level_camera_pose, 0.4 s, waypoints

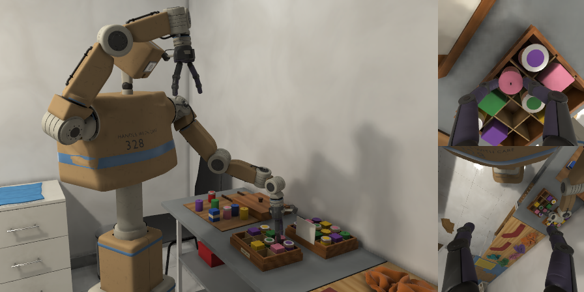R -104 72 1245, 12 99 -7, 50 0 87, 126, tips 0 -74 146, 0 74 147. L 275 711 1463, 13 99 -5, -31 0 -95, 37, tips 0 27 146, 0 -27 146. Base. Camera 781, 0 21 98, 100 -1 0
R474518561512599493550500587126t500500500i500500500 L569678616513599495469500405037t500500500i500500500 B500500500

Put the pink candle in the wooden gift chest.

L569679616513599495469500405023t500494498i500509497
